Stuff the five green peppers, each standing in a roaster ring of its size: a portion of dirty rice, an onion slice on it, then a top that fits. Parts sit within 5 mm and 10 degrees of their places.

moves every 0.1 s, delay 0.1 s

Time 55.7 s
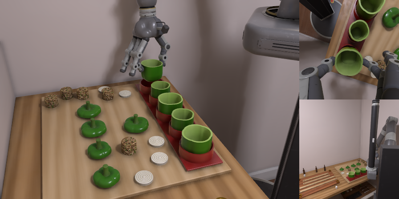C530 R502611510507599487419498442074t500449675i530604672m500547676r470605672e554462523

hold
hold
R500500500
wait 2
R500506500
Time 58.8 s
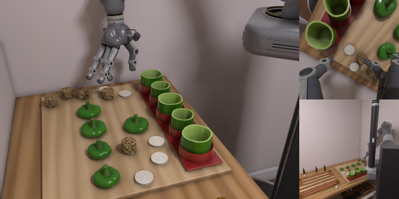C530 R471616503505600494435498424091t500442675i530624658m500556678r470623659e536476519

R449515491502491503500i500501499
R450513491502491504500i500503497
R453511491502491504500
R465507493502492503500
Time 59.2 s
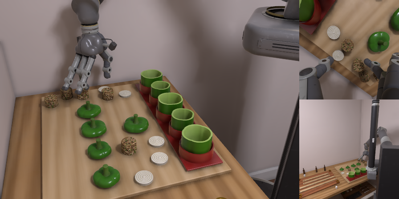C530 R448622499502600497447498415091t500441675i530622659m500556678r470623658e524492514

R478504496501494502500
R489501498
hold
hold
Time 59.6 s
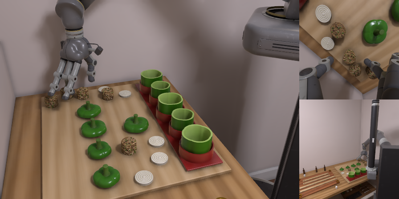C530 R437624497500600498455499411091t500441675i530622659m500556678r470623658e519501510

R500500500500500501500
hold
hold
hold
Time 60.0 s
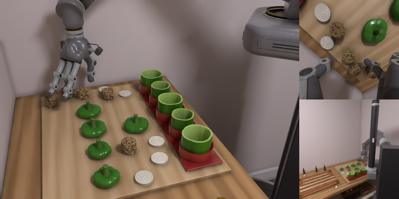C530 R437624497499600499455498411091t500441675i530622659m500556678r470623658e519500510

R501507500t500509500i500503497m500491500
R501515499t500513496m500487496
R501517499t500512495m500488494
R500513500t500511490i500503497m500487485
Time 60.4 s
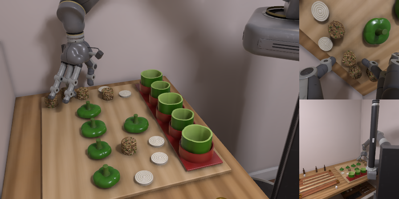C530 R437628497500600498455498411072t500450674i530622660m500546676r470623658e518502510

R500507500t500512486m500490486
Rt500509493i500503497m500499500r500501499
Rt500503499i500499500m500498503r500497502
Rt500498500i500504496m500498496r500502498
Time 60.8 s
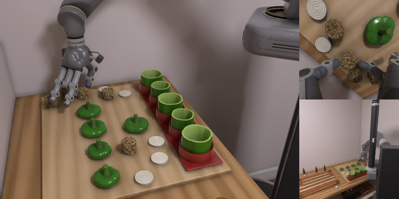C530 R437631497499600498455498411051t500463663i530621661m500537666r470623659e517505510

Rt500498498m500497493
Rt500500496i500507494m500499495
Rt500501496m500498498r500504496
Rt500502497m500497499
